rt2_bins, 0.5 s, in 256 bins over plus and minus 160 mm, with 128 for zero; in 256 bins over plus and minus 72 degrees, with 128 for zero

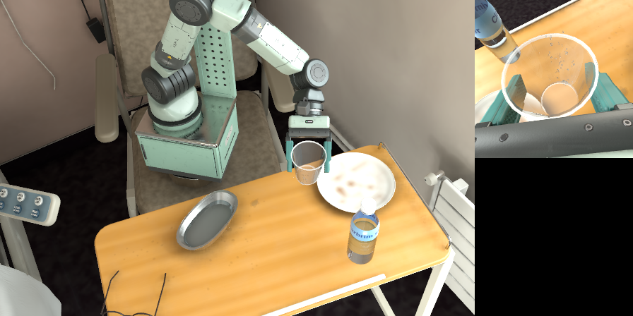R 240 417 137, 79 16 -60, 21 -98 2, 77. Camera 1100 561 1196, -61 -23 -76, -27 96 -7

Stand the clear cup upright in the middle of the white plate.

0 81 204 95 131 121 155 60
